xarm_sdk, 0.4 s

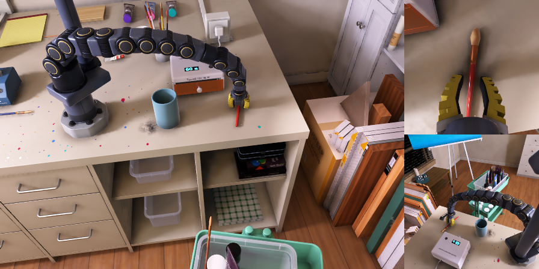R 414 387 791, -16 27 -95, 87 49 -1, 32. Camera 908 -389 1611, -45 51 -73, 78 62 -5
arm.set_servo_cartesian([414.3, 386.7, 791.2, -179.5, -18.4, 119.2])
arm.set_gripper_position(306)

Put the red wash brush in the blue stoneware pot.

arm.set_servo_cartesian([403.9, 405.5, 796.2, -179.4, -5.9, 119.1])
arm.set_gripper_position(289)
